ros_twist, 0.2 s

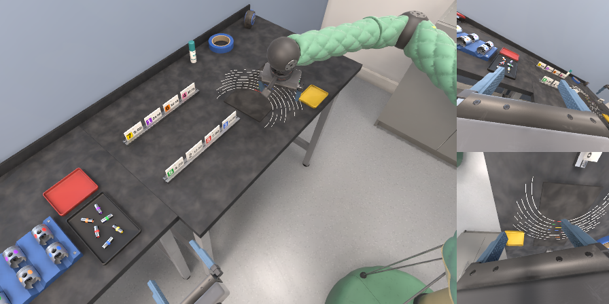R 612 -553 125, -7 -30 -95, 97 -22 0, 110. L 818 48 160, 74 -67 -7, -63 -72 29, 110. Camera 675 193 826, 9 -56 -82, -99 -14 -1

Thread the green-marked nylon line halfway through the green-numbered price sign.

right_twist: {linear: {x: -0.006, y: 0.005, z: -0.084}, angular: {x: 0.00, y: 0.00, z: 0.00}}
right_gripper: {position: 0.070}
left_twist: {linear: {x: 0.000, y: 0.000, z: 0.000}, angular: {x: 0.00, y: 0.00, z: 0.00}}
left_gripper: {position: 0.110}
